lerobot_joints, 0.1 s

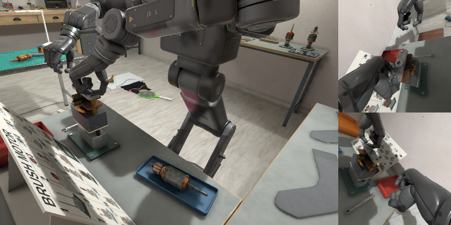R joints 55 79 -65 123 64 -31 18, 440 -247 1015, 26 18 -95, 78 54 31, 10, tips 17 29 106, 17 65 108, 6 43 75, -10 40 66, -21 39 60. L joints 104 25 -111 105 74 -41 41, 451 -25 1019, 0 0 -100, -64 77 0, 0, tips 17 -35 106, 19 -56 107, 6 -45 63, -10 -43 56, -22 -42 50. Torso joints 359. Base. Camera 694 490 1303, -64 -56 -52, -69 72 6
{"right_j1.pos": 54.8, "right_j2.pos": 78.7, "right_j3.pos": -65.3, "right_j4.pos": 123.2, "right_j5.pos": 64.0, "right_j6.pos": -31.1, "right_j7.pos": 18.0, "right_grip.pos": 11, "right_thumb_x.pos": 17.4, "right_thumb_y.pos": 28.9, "right_thumb_z.pos": 105.9, "right_index_x.pos": 17.5, "right_index_y.pos": 65.0, "right_index_z.pos": 107.8, "right_middle_x.pos": 6.3, "right_middle_y.pos": 43.4, "right_middle_z.pos": 74.7, "right_ring_x.pos": -9.6, "right_ring_y.pos": 40.2, "right_ring_z.pos": 65.9, "right_little_x.pos": -21.4, "right_little_y.pos": 39.3, "right_little_z.pos": 60.0, "left_j1.pos": 104.0, "left_j2.pos": 24.7, "left_j3.pos": -111.2, "left_j4.pos": 105.3, "left_j5.pos": 74.1, "left_j6.pos": -40.8, "left_j7.pos": 40.9, "left_grip.pos": 0, "left_thumb_x.pos": 17.0, "left_thumb_y.pos": -35.3, "left_thumb_z.pos": 105.5, "left_index_x.pos": 18.8, "left_index_y.pos": -55.7, "left_index_z.pos": 106.7, "left_middle_x.pos": 6.4, "left_middle_y.pos": -45.0, "left_middle_z.pos": 62.5, "left_ring_x.pos": -10.1, "left_ring_y.pos": -43.0, "left_ring_z.pos": 55.8, "left_little_x.pos": -22.0, "left_little_y.pos": -42.0, "left_little_z.pos": 50.5, "t1.pos": 358.8, "forward.pos": 0.0, "left.pos": 0.0, "turn_left.pos": 0.0}

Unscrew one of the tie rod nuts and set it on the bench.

{"right_j1.pos": 55.0, "right_j2.pos": 78.7, "right_j3.pos": -65.2, "right_j4.pos": 123.3, "right_j5.pos": 64.3, "right_j6.pos": -31.3, "right_j7.pos": 17.9, "right_grip.pos": 11, "right_thumb_x.pos": 17.4, "right_thumb_y.pos": 28.5, "right_thumb_z.pos": 106.0, "right_index_x.pos": 17.5, "right_index_y.pos": 64.6, "right_index_z.pos": 108.0, "right_middle_x.pos": 6.3, "right_middle_y.pos": 43.9, "right_middle_z.pos": 74.5, "right_ring_x.pos": -9.7, "right_ring_y.pos": 39.6, "right_ring_z.pos": 66.0, "right_little_x.pos": -21.1, "right_little_y.pos": 38.9, "right_little_z.pos": 59.7, "left_j1.pos": 99.4, "left_j2.pos": 22.6, "left_j3.pos": -104.8, "left_j4.pos": 109.0, "left_j5.pos": 59.0, "left_j6.pos": -59.6, "left_j7.pos": 70.3, "left_grip.pos": 0, "left_thumb_x.pos": 19.0, "left_thumb_y.pos": -42.8, "left_thumb_z.pos": 102.3, "left_index_x.pos": 19.9, "left_index_y.pos": -49.6, "left_index_z.pos": 103.3, "left_middle_x.pos": 6.4, "left_middle_y.pos": -45.0, "left_middle_z.pos": 62.5, "left_ring_x.pos": -10.2, "left_ring_y.pos": -43.3, "left_ring_z.pos": 55.7, "left_little_x.pos": -21.7, "left_little_y.pos": -42.0, "left_little_z.pos": 50.4, "t1.pos": 357.4, "forward.pos": 0.1, "left.pos": 0.0, "turn_left.pos": 0.0}
